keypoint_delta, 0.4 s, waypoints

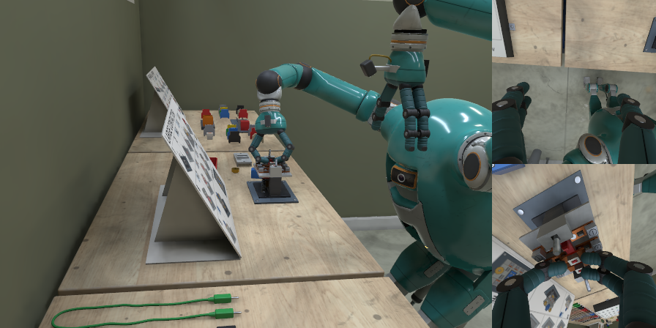R 85 353 1056, 6 93 -37, 96 -16 -22, 18, tips 0 -18 130, 12 17 131, -12 16 131. L 284 169 715, 0 100 0, -15 0 99, 126, tips 0 75 145, 12 -74 147, -12 -74 147. Base. Camera 443, 1 32 95, 100 -3 0

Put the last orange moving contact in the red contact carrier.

R501461526508498498499499500t500501500i500500499m500500500 L500499500500500500500501500 B501500500
